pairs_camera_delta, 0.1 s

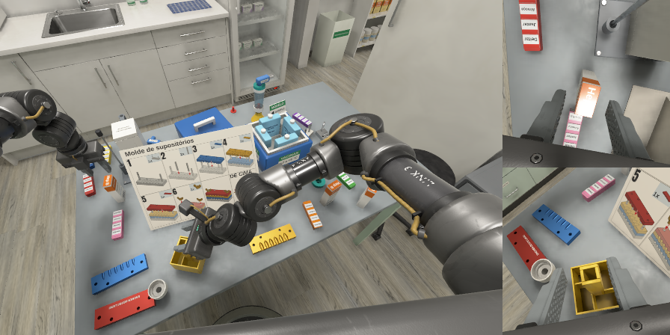R -182 189 601, -71 33 63, 17 -78 60, 47. L -517 11 766, -3 53 85, 96 -23 17, 47. Base. Head -6 52. Camera 772, 0 -61 -79

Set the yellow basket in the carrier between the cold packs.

R: position x=-8 y=+10 z=+17 rotation rx=+0.0 ry=+0.0 rz=+0.1 grip=-7 | L: position x=+0 y=+0 z=+0 | base forward=+0 left=+0 turn_left=+0.0 | head pan=+0.2 tilt=+0.0
